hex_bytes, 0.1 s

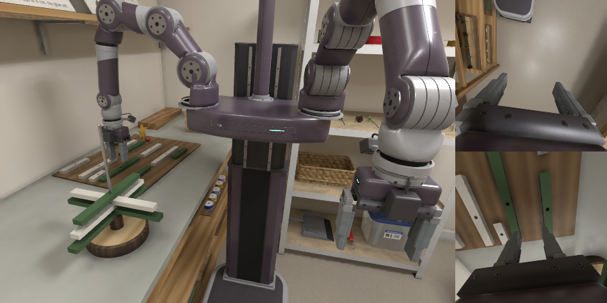R -410 427 920, 1 100 -1, 95 -1 -30, 44. L 240 291 323, 0 100 0, 98 0 -22, 94. Base. Camera 531, 1 39 92, 100 -2 0

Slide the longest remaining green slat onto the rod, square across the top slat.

8F87A185B8007FC82288D800800800800800800000800800800
